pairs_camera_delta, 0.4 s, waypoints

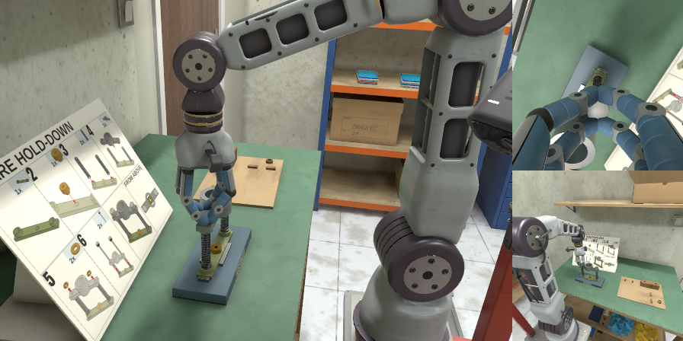R -86 68 753, -3 91 42, -94 12 -32, 0, tips 19 -4 145, 18 5 147, -18 5 145, -18 -5 146. Base. Camera 533, 3 -91 -42

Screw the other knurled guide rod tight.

position x=+0 y=-1 z=+0 rotation rx=-1.6 ry=+48.0 rz=+22.5 grip=+1 thumb thumb_x=-1 thumb_y=+31 thumb_z=-23 index index_x=+0 index_y=-46 index_z=-40 middle middle_x=+0 middle_y=-43 middle_z=-37 ring ring_x=+0 ring_y=+45 ring_z=-39 | base forward=+0 left=+0 turn_left=+0.0
